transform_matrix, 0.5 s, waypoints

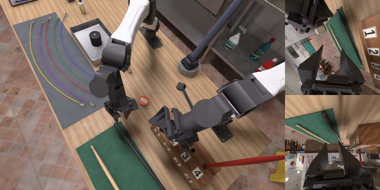R 451 127 899, 8 69 -72, -99 -3 -13, 36. L 366 228 994, 73 -16 -66, -48 56 -67, 55. Camera 509 314 1471, -28 -37 -88, -87 48 8
right matrix: 0.111 -0.991 0.078 0.451 -0.721 -0.026 0.692 0.127 -0.684 -0.133 -0.718 0.899; gripper: 0.036
left matrix: -0.484 -0.480 0.732 0.366 -0.809 0.565 -0.164 0.228 -0.334 -0.672 -0.661 0.994; gripper: 0.055

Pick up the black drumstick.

right matrix: 0.273 -0.960 0.063 0.448 -0.726 -0.163 0.668 0.157 -0.631 -0.228 -0.741 0.871
left matrix: -0.451 -0.512 0.731 0.366 -0.840 0.520 -0.155 0.227 -0.301 -0.684 -0.665 0.996
